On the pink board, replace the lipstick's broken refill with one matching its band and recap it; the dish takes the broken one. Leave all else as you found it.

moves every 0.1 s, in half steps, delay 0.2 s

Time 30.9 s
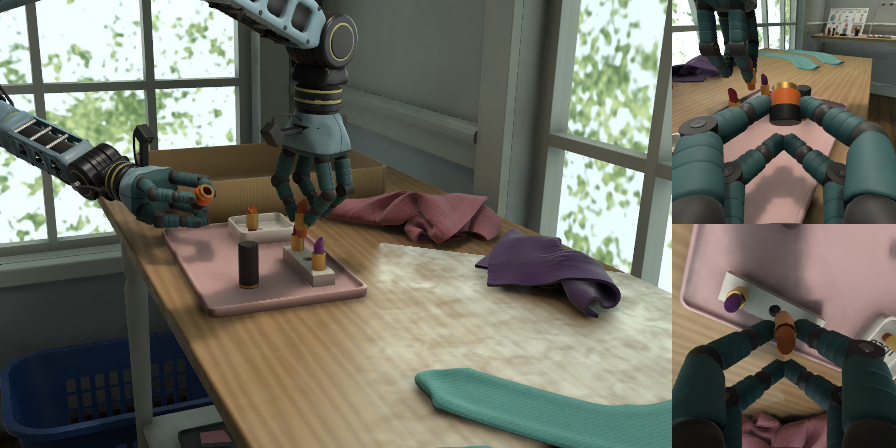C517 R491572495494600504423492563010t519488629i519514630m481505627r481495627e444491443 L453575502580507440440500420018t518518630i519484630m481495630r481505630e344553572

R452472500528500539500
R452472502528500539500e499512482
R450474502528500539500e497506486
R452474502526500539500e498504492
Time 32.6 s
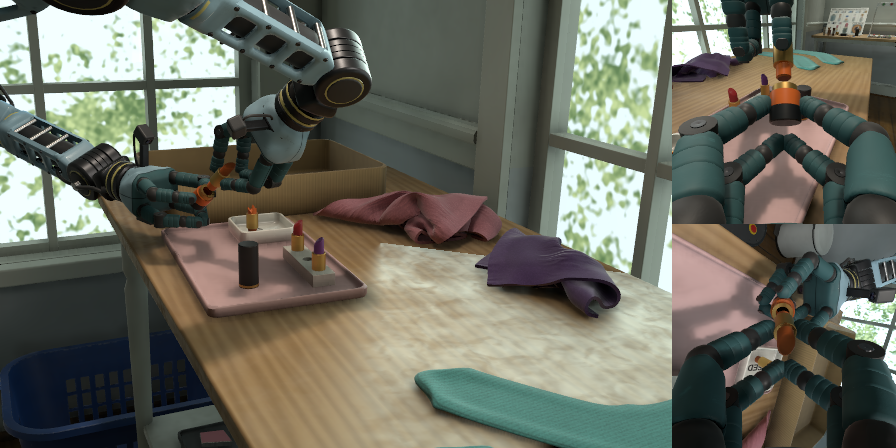C517 R466562498439566543450425544010t519488629i519514630m481505627r481495627e443495433 L453575502580507440440500420018t518518630i519484630m481495630r481505630e344553572

R496506498
R494506500
R490506504502500502500
R486508507 Li499520491
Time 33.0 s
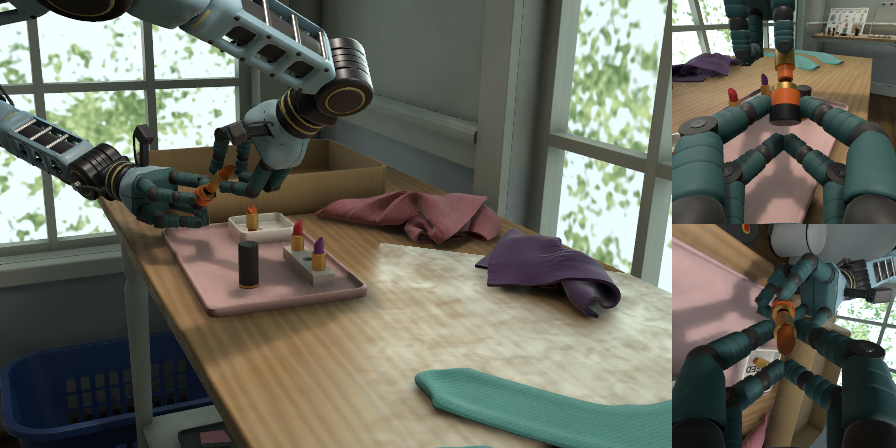C517 R466563498437563545453422542010t519488629i519514630m481505627r481495627e443497432 L453575502580507440440500420018t518518630i519484630m481495630r481505630e344553572

R486510507e503494512 Li499520491
R486510507e501490512 Li499520491
Li499520491
Li499520491
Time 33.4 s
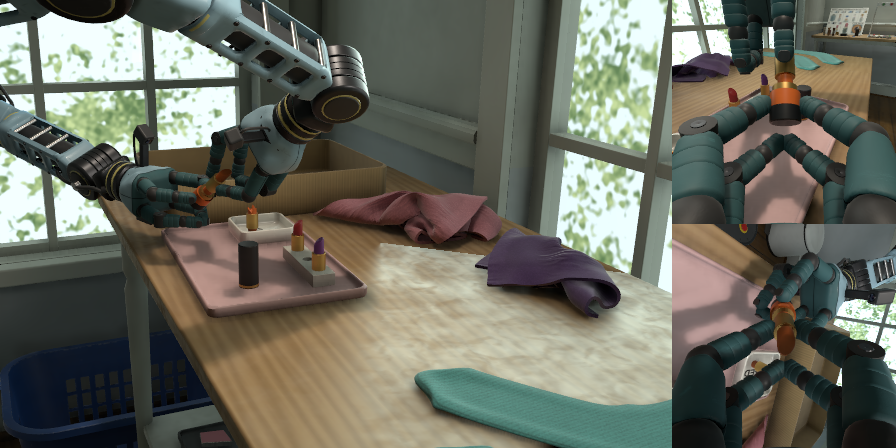C517 R464564499436562546453422541010t519488629i519514630m481505627r481495627e443497433 L453575502580507440440500420018t518518630i519484630m481495630r481505630e344553572

Li498520491
R496498500 Li498520491
Lt501486495i498520491
Li498520491
R494502502 Li498520491
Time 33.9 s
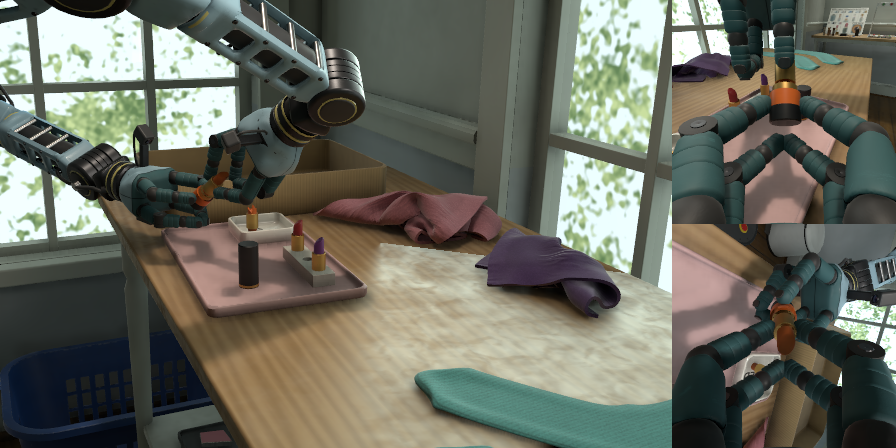C517 R463565500436562546453422542010t519488629i519514630m481505627r481495627e443496434 L453575502580507440440500420018t518518630i519484630m481495630r481505630e344553572

R488506507 Li498520491
R484512509 Li498520491
R480514511 Li498520491
R480514511 Lt500484493i498525488m500523486r500477486
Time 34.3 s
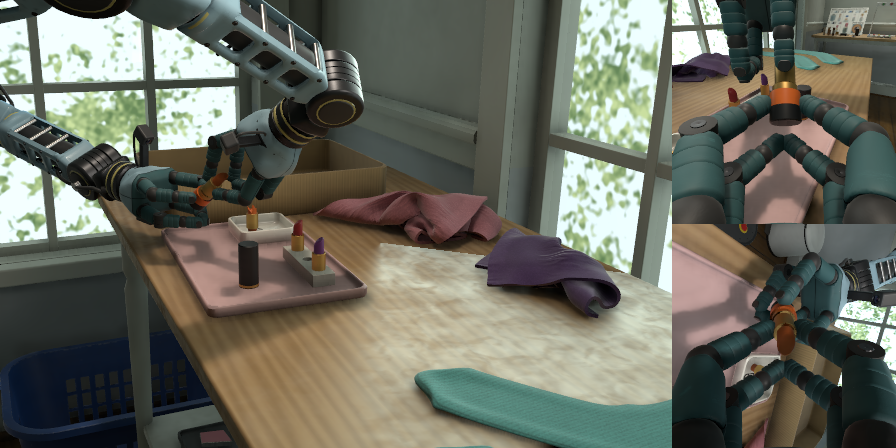C517 R463565500436562546453422541010t519488629i519514630m481505627r481495627e443496434 L453575502580507440440500420018t519518630i519484630m481495630r481505630e344553572

R484510509 Lt500481492i499528485m500527482r500473482
R490504504 Lt500479490i499532482m500530478r500470479
R496498500t500526486i500459469 Lt500477489i499535478m500533474r500467475
R500494498 Lt500474487i499538474m500536470r500464470
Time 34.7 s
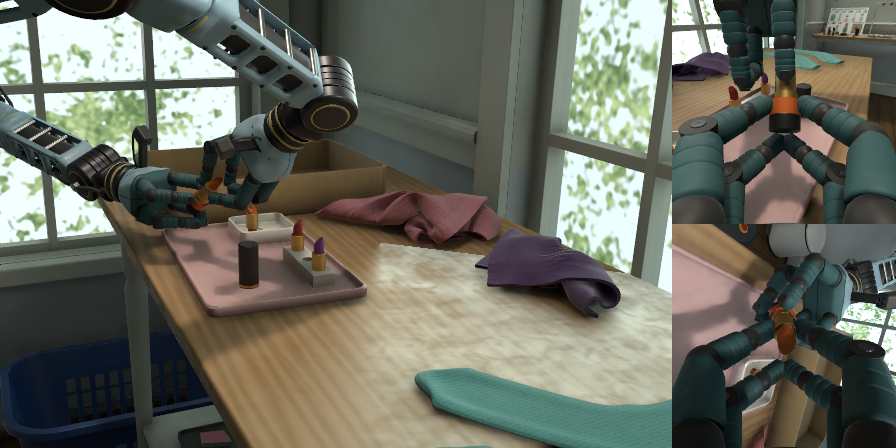C517 R461567501436562545453422542010t519488629i519514630m481505627r481495627e443496434 L453575503580507440440500420016t519517630i519485630m481495630r481505630e344553572

R502490496 Lt500473486i499540472m500537468r500463468
R502490496 Li499540472
R502492496 Li499540472
R500494498
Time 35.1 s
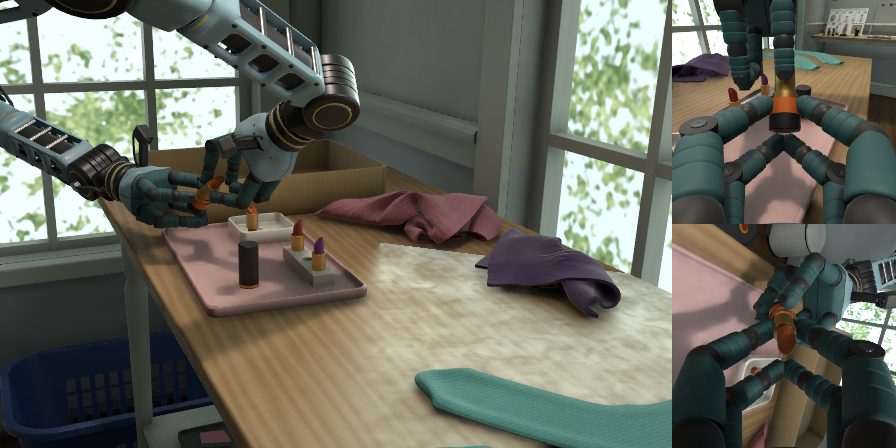C517 R462567501436562545453422542010t519487629i519514630m481505627r481495627e443496434 L453575502580506440440500420015t519516629i519485630m481495630r481505630e344553572

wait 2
Lt500486494i499523489m500521487r500479487
Lt499500500i500501500m500499500r500500501
Lt500502500i500498500m500498500r500502500
Lt500504500i500496500m500496500r500504500
Lt500510500i500490500m500485500r500516500
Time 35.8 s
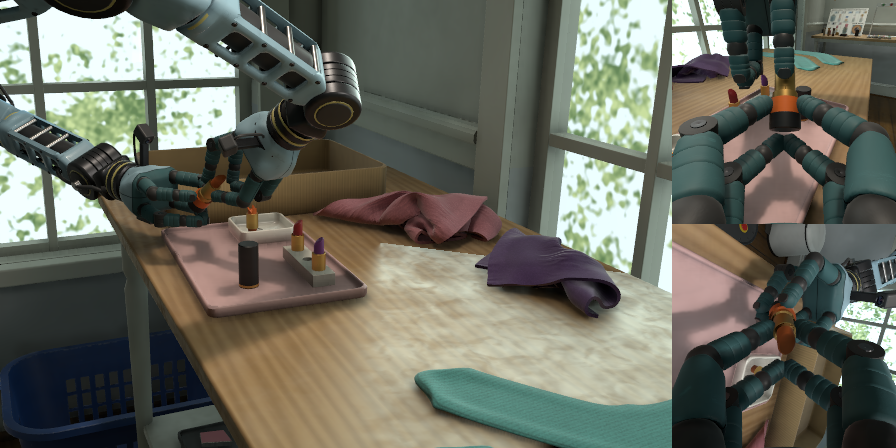C517 R463566500437562546453422542010t519487629i519514630m481505627r481495627e443496434 L453575502580507440440500420017t519517629i519484630m481494630r481505630e344553572

Lt500513501i500488500m500482500r500518500
Lt499509501i500493500
Lt499500501i500498500m500491500r500509500
hold
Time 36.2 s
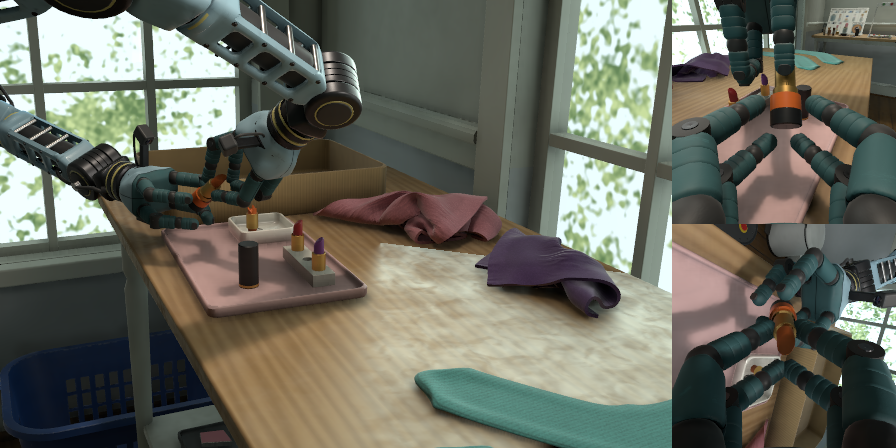C517 R463566500436562546453422541010t519487629i519514630m481505627r481495627e443496434 L453575502580507440440500420034t519526630i519476631m481483631r481517631e344553572

hold
R498500500492500490500 L484496509
R498502500485500479500 L471496519
R496504500477500469500 L454494534
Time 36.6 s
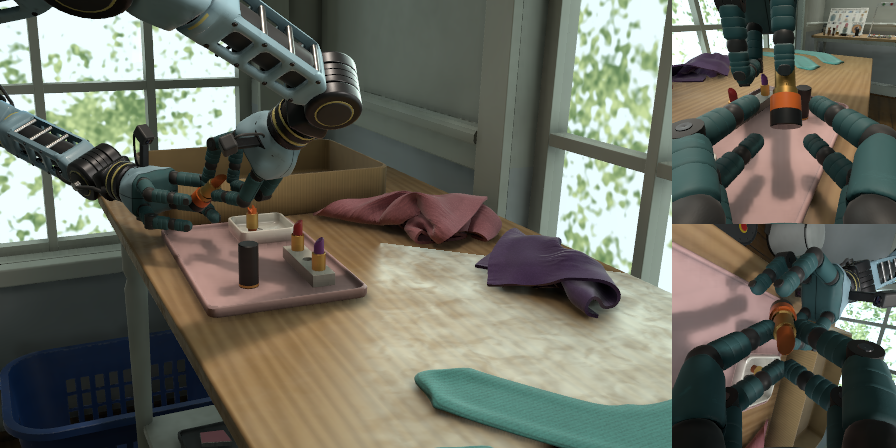C517 R463566500436562546453422542010t519487629i519514630m481505627r481495627e443496434 L453575502580507440440500420037t518527631i519473631m481474631r481525631e344553572

R496506500474500463500 L442492543
R498506498472500461500 L444492541
R500508498472500459500 L454496534
R500508498472500459500 L471498519
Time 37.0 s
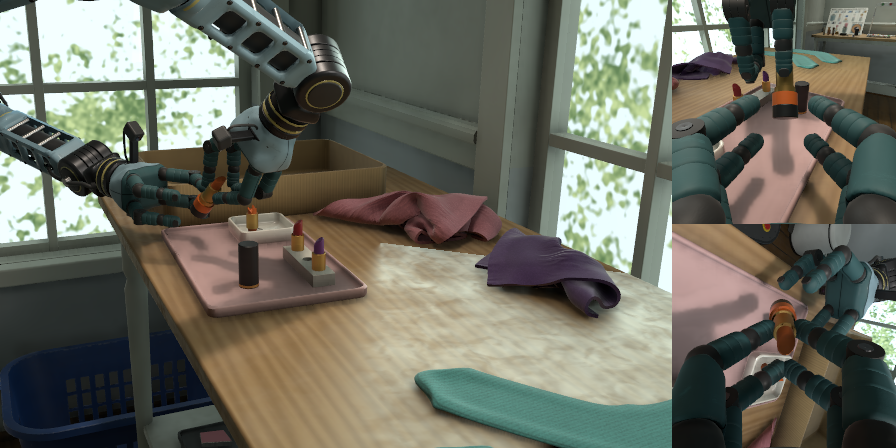C517 R463567500446575539443434549010t519487629i519514630m481505627r481495627e441491433 L448574506580507440440500420037t518527631i519473631m481474631r481526631e339554577

R500508498472500459500 L484498511
R500508498470500459500
R500508500470500459500e484450537
R498508500470500459500e484458535
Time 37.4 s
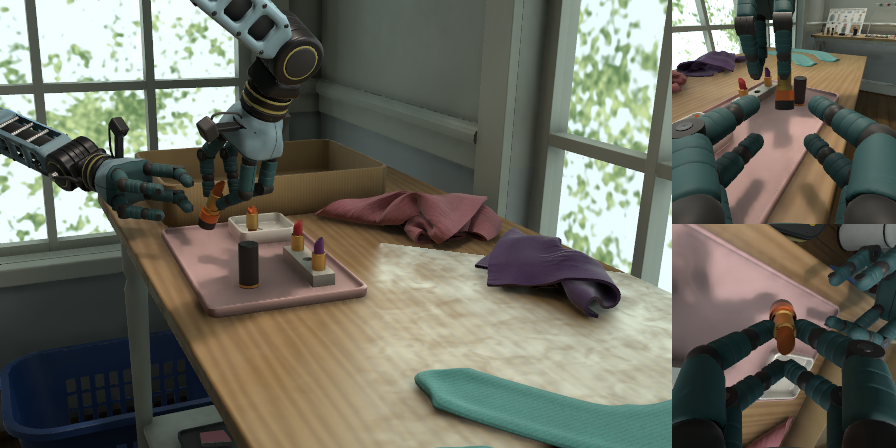C517 R463569500464590526431456557010t519487629i519514630m481505627r481495627e439482435 L442574510580507440440500420037t518527631i519473631m481474631r481526631e333555582

R498510500474500461500e488466535
R498526500478500467500e496482534
R498540500483500477500e508500532
R498546500489500486500e515518523
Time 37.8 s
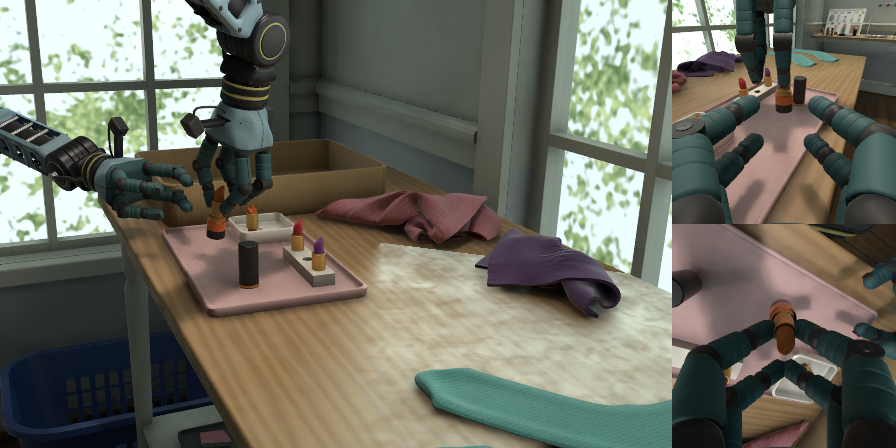C517 R464571499486598511424482562010t519487629i519514630m481505627r481495627e436475440 L442574511580507440440500420037t518527631i519473631m481474631r481526631e333555582

R498542500t500520490i500466478m500476483r500524483e517522513
R498526500t500507498i500487495m500491496r500509496e512518505
R496512500500500498500t500499500i500501500m500501500r500499500e506510502
Rt500497500i500503500m500503500r500497500
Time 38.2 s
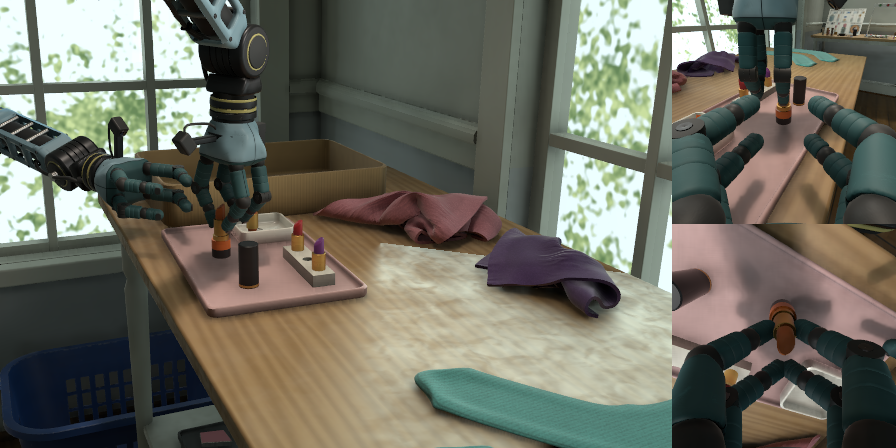C517 R465578499496600503423495563010t519487629i519514630m481505627r481495627e437476445 L442574511580507440440500420037t518527631i519473631m481474631r481526631e333554582

R496500500t500495500i500505500m500505500r500495500
Rt500492501i500507500m500511502r500489502
Rm500512503r500488503
Rt500496501i500504500m500511503r500489503
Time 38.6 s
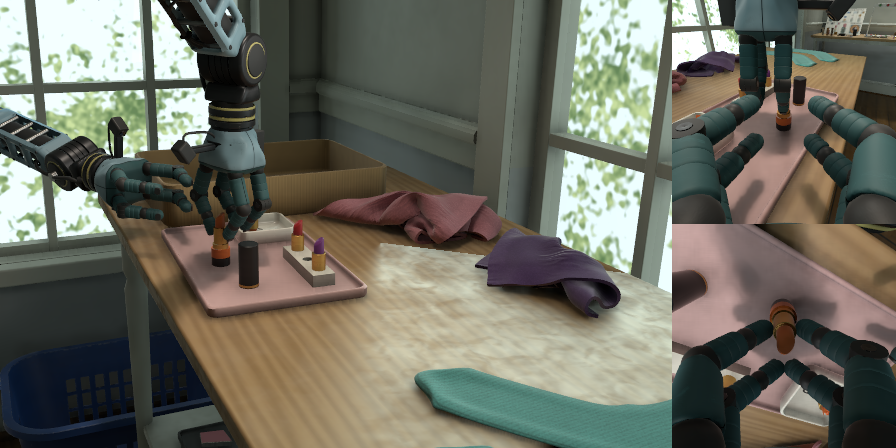C517 R464580499496600503423495563017t519484630i519517631m481508628r481492628e438477445 L442574511580507440440500420037t518527631i519473631m481474631r481526631e333554582

Ri500501500
Rm500504501r500496501
hold
Rr500498500
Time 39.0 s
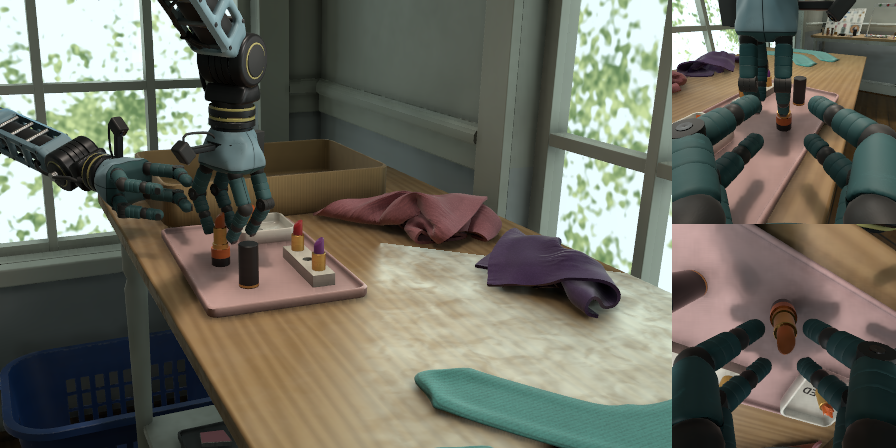C517 R464580499496600503423495563029t519477631i519523631m481520631r481480631e438477445 L442574511580507440440500420037t518527631i519473631m481474631r481526631e333554582

Rm500501500
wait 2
R498482500e499504486
R498462500t500497500i500503500m500503500r500497500e497504472
R500440496
R505430486m500503500
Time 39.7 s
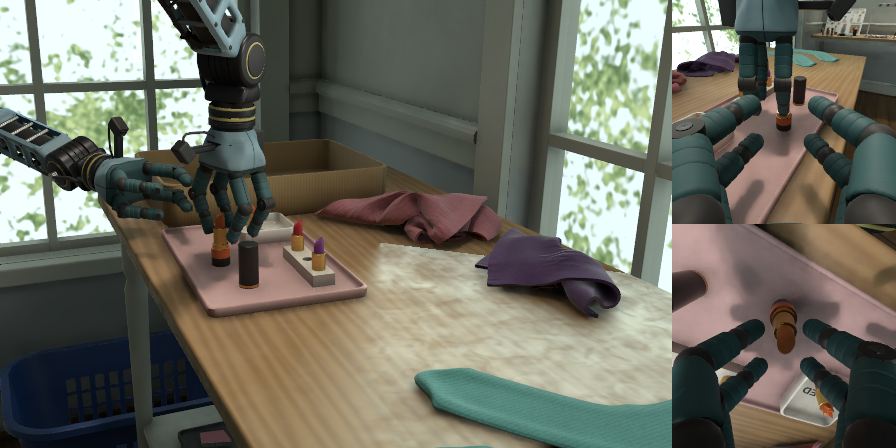C517 R464580499496600503423495563029t519477631i519523631m481522631r481477631e438477444 L442574511580507440440500420037t518527631i519473631m481474631r481526631e333554582

R522446459498500498500
R539472430496500496500
R550496410494500494500
R550508410
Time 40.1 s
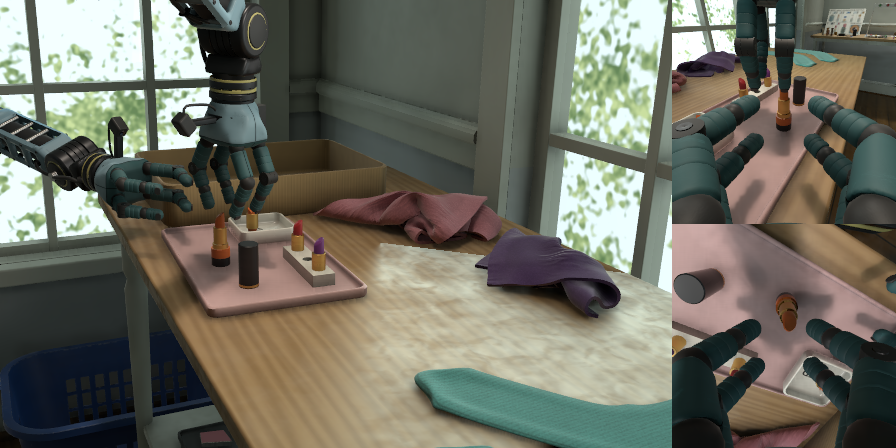C517 R466570497497600503423495563035t519474631i519525631m481525631r481475631e436476437 L442574511580507440440500420037t518527631i519473631m481474631r481526631e333555582

R537518430496500496500
R522522455
R509518478
R502510490498500498500
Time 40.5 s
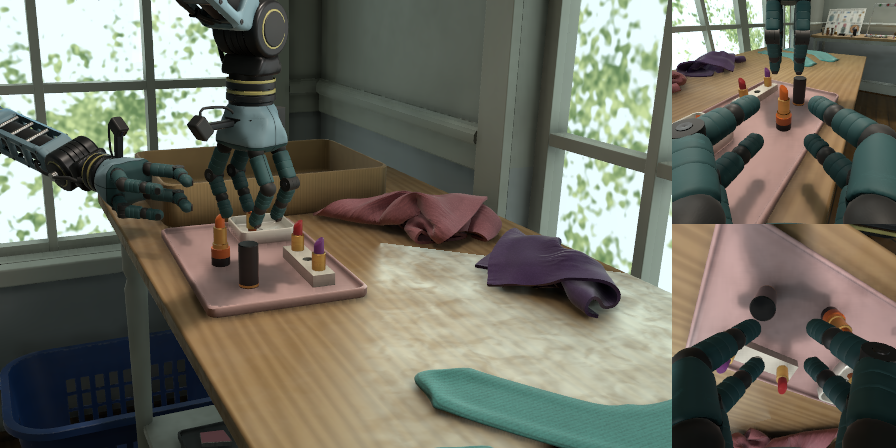C517 R474570484499600502423498563035t519474631i519525631m481525631r481475631e434478429 L442574511580507440440500420037t518527631i519473631m481474631r481526631e333554582

R500502496498500498500
hold
R498498500
hold
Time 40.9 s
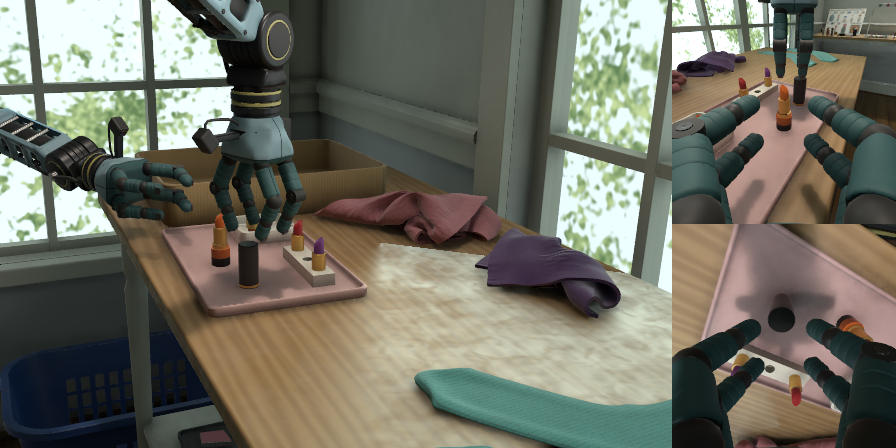C517 R475573481500600500423499563035t519474631i519525631m481525631r481475631e434479429 L442574511580507440440500420037t518527631i519473631m481474631r481526631e333554582

R498506500
R498522500
R498534500
R500542500
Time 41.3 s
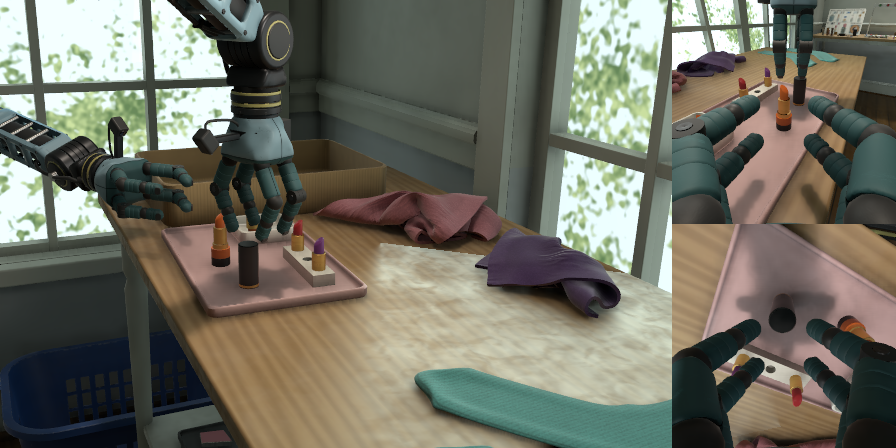C517 R476573481500600500423500563035t519474631i519525631m481525631r481475631e434479429 L442574511580507440440500420037t518527631i519473631m481474631r481526631e333555582

R500534500
hold
R496508498
hold
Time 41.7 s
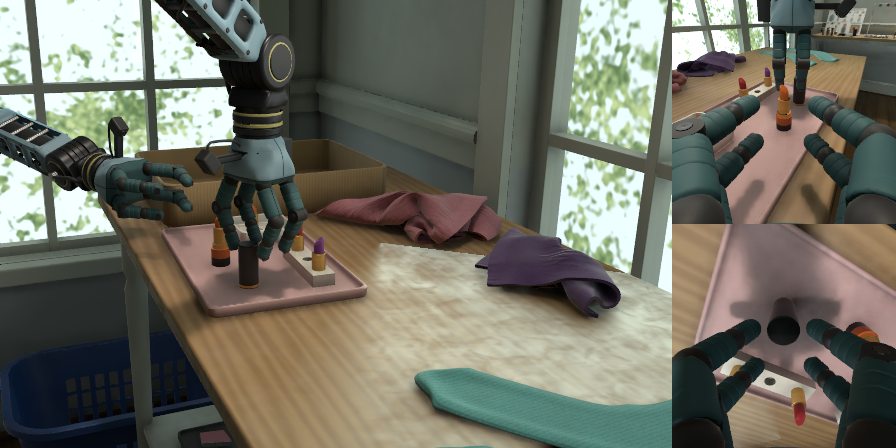C517 R476580481500600500423500563035t519474631i519525631m481525631r481475631e436481431 L442574511580507440440500420037t518527631i519473631m481474631r481526631e333555582

Rt500505500i500495500m500495500r500505500
hold
Rt500505500i500495500m500495500
Rt500501500i500499500m500499500r500501500
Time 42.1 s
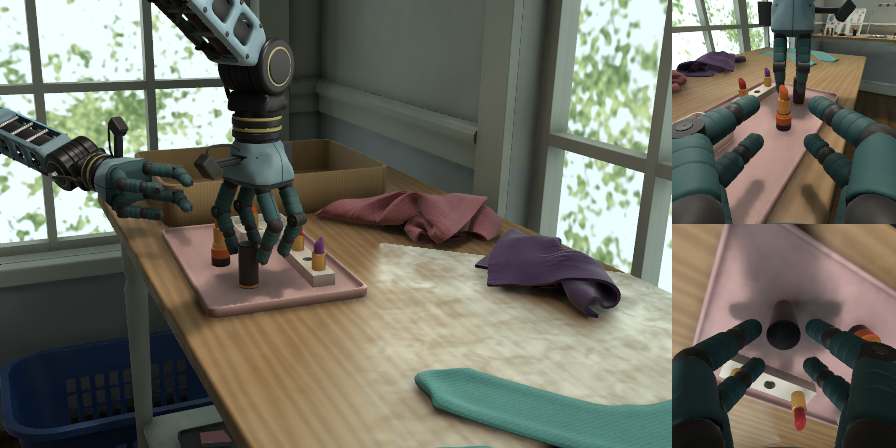C517 R476580481500600500423500563031t519477631i519524631m481524631r481476631e437481431 L442574511580507440440500420037t518527631i519473631m481474631r481526631e333555582

Rt500507498i500490497m500490497r500510497
Rt500502500i500498500m500498500r500502500
Rt500507498i500490497m500490497r500509497
Rt500511496i500484494m500486495r500513495
hold
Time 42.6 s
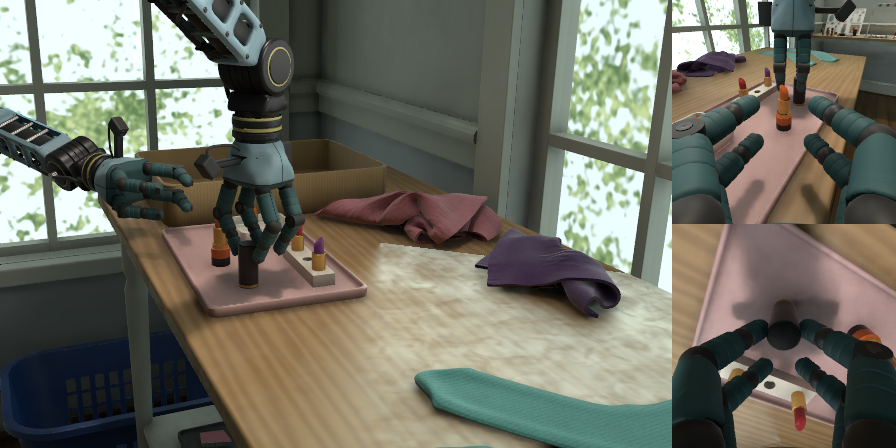C517 R476580481500600500423500563021t519481631i519519630m481516630r481484630e437481431 L442574511580507440440500420037t518527631i519473631m481474631r481526631e333555582

Rt500509497i500486495m500493497r500508497
Rt500506499i500489497m500501501r500499501
Rt500504499i500492498m500505502r500496502
Rt500503500i500494499m500506503r500494503
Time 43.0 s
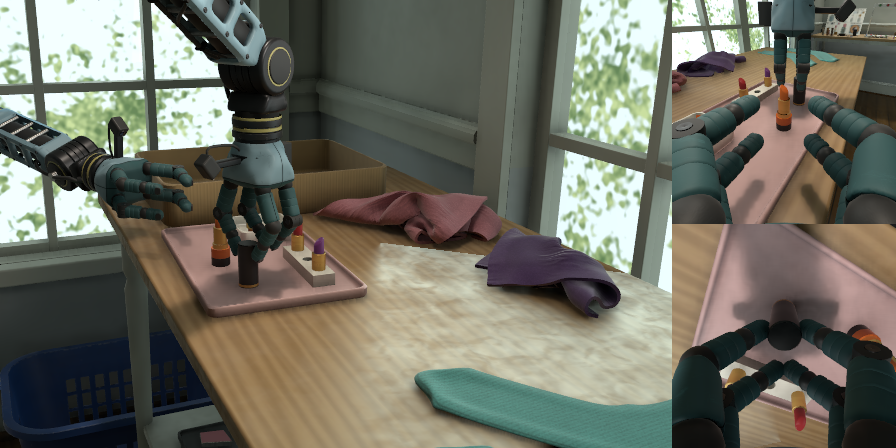C517 R476580481500600500423500563019t519483630i519518630m481506626r481493626e437481431 L442574511580507440440500420037t518527631i519473631m481474631r481526631e333555582

Ri500496499m500507503r500494503
R498496500t500505499i500492498m500502501r500498501
R496482502t500514494i500478490m500486493r500514493
R496462504t500524488i500464479m500471482r500529482
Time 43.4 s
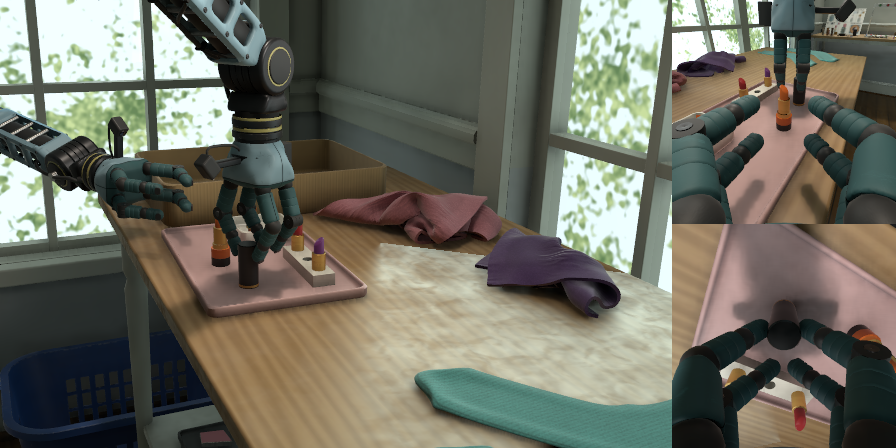C517 R476580481500600500423500563021t519482631i519519631m481512629r481488629e437481431 L442574511580507440440500420037t518527631i519473631m481474631r481526631e333555582

R491432512t500529483i500458471m500467475r500533476
R485410521t500528484i500458471m500472479r500527480
R474400537t500528485i500457470m500472479r500528480
R462406554e483464513
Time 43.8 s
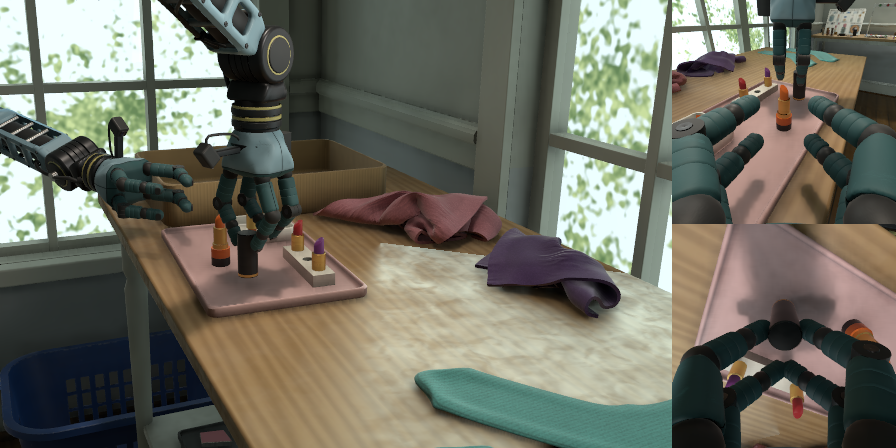C517 R476576481500600500423500563018t519484630i519518631m481505626r481495626e435479430 L442574511580507440440500420037t518527631i519473631m481474631r481526631e333555582

R453436570
R450466578
R453490572e510492544
R461500558e515508529
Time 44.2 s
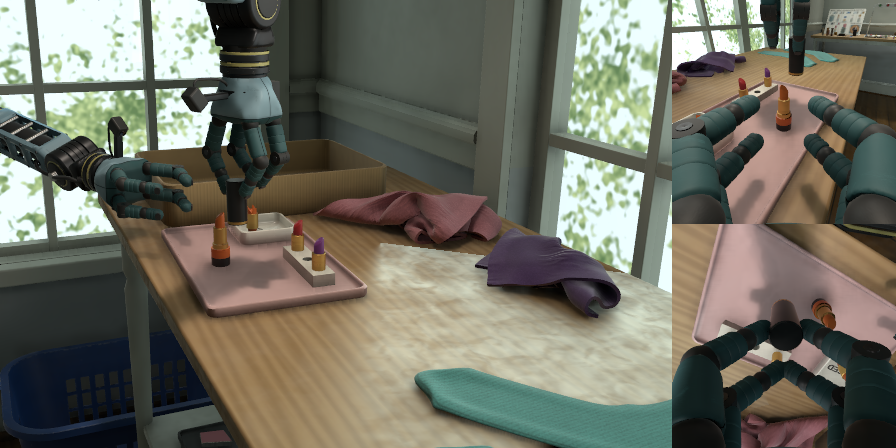C517 R471561489501600500423500563017t519484630i519518631m481505626r481495626e432473431 L442574511580507440440500420037t518527631i519473631m481474631r481526631e333554582

R476502535
L498498498
hold
hold
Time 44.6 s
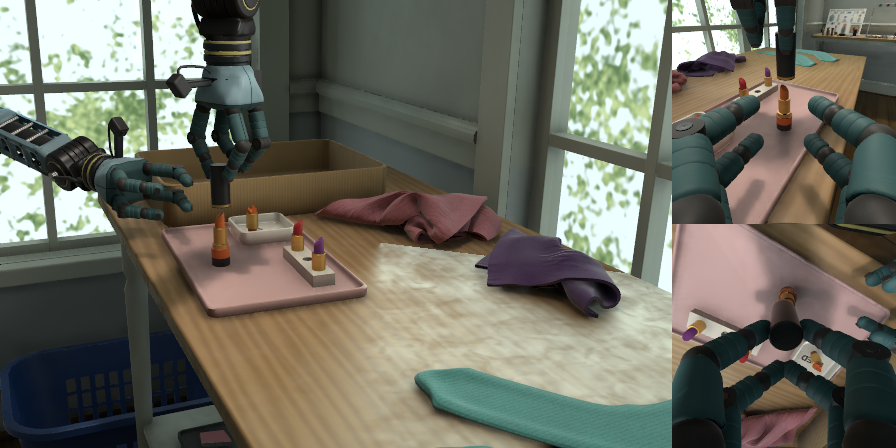C517 R465560499500600499423501563017t519484630i519518631m481505626r481495626e433472437 L442574511580507440440500420037t518527631i519473631m481474631r481526631e333554582

hold
R498502498504500504500
R498508498506500506500
R498522498506500506500
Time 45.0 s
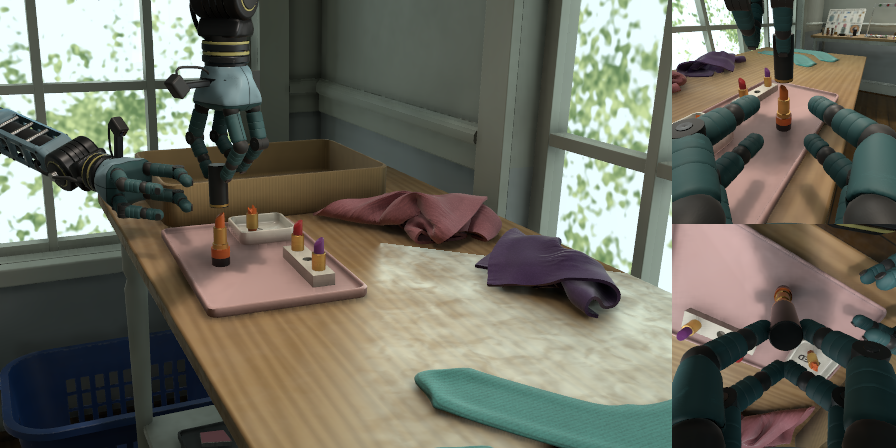C517 R464560499500600500423500563017t519484630i519518631m481505626r481495626e434473437 L442574511580507440440500420037t518527631i519473631m481474631r481526631e333554582

R498538498
R498548498
R498550498
R498546498500510500500
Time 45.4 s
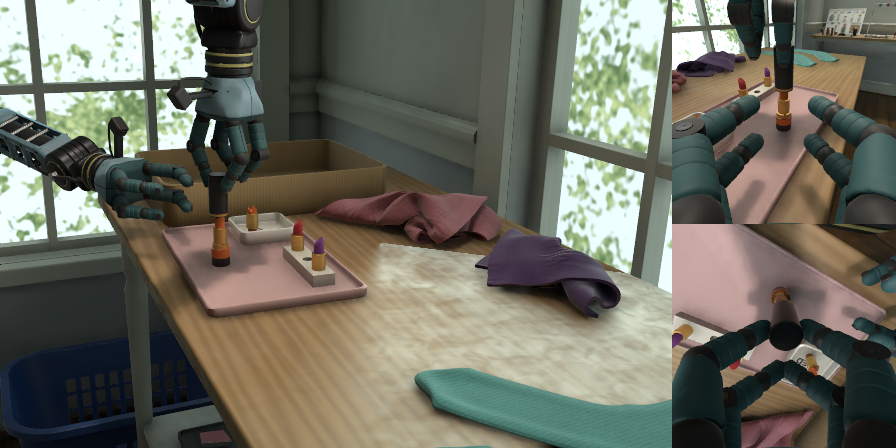C517 R464564499497600503423496563017t519484630i519518631m481505626r481495626e435475436 L442574510580507440440500420037t518527631i519473631m481474631r481526631e333554582

R500538498500520500500
R502528496500532500500
R502520494500542498500
R502516494500546498500
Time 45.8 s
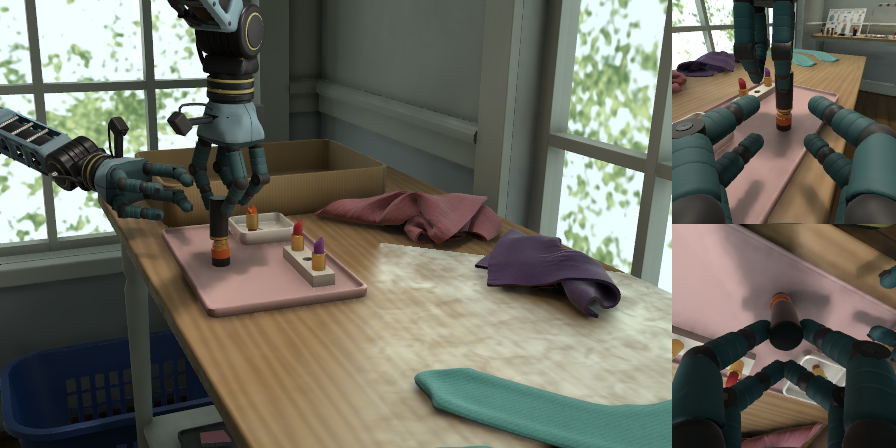C517 R464572499497600503427496568017t519484630i519518631m481505626r481495626e437477438 L442574511580507440440500420037t518527631i519473631m481474631r481526631e333554582

R502518492500548498500
R502524492500542500500
R502530492500534500500
R500526496502522500500
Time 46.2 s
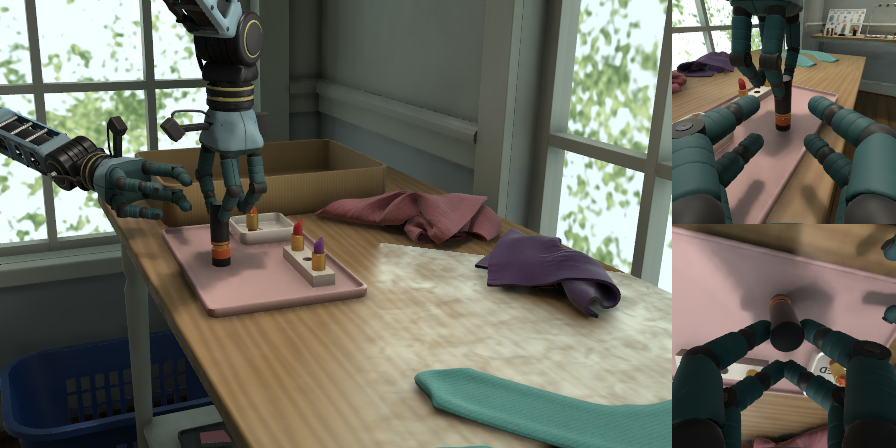C517 R465574498498600504445496584017t518485629i519518631m481505626r481495626e437476440 L441574511580507440440500420037t518527631i519473631m481474631r481526631e333554582

R498518496
R500510498
R500500498e500502494
R500492498e498500492
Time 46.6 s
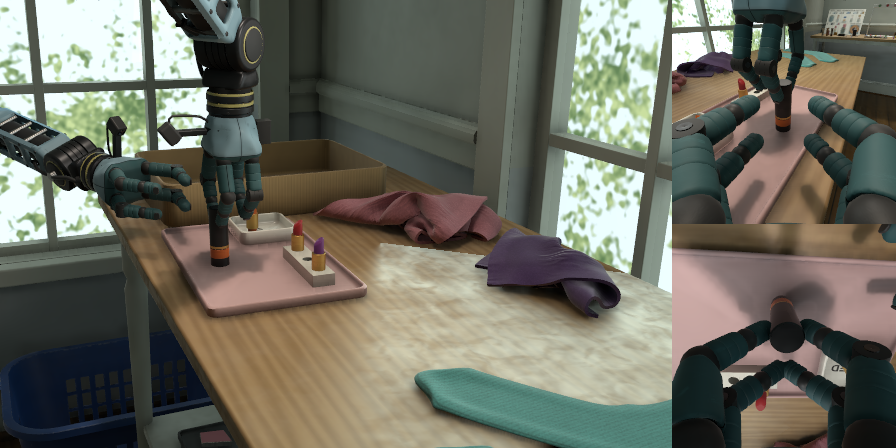C517 R465575498498600504456495590017t518485629i519518631m481505626r481495626e437476441 L441574510580507440440500420037t518527631i519473631m481474631r481526631e333554582

R498486498e496498492
Re496496496
R496488500
hold
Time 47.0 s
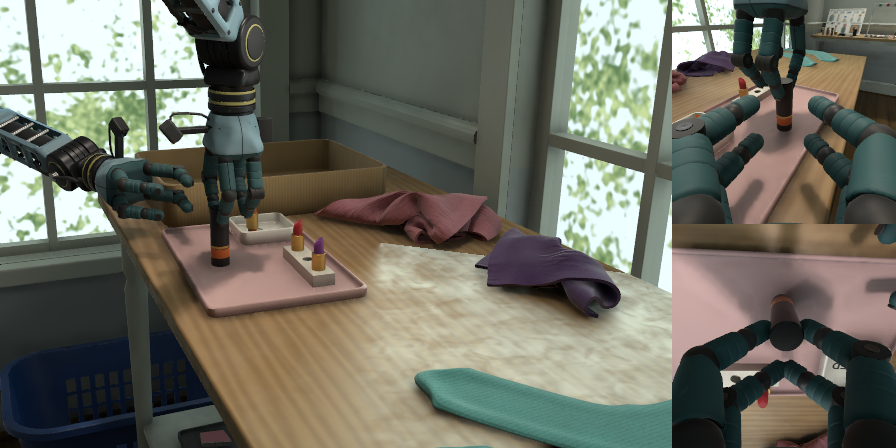C517 R465574497498600504457495590017t519485629i519518631m481505626r481495626e436476439 L442574511580507440440500420037t518527631i519473631m481474631r481526631e333554582

hold
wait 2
R498504498502500500500
R498506496504500502500t500522489i500465480m500478485r500522485
R498506496t500508497i500487495m500492496r500508496
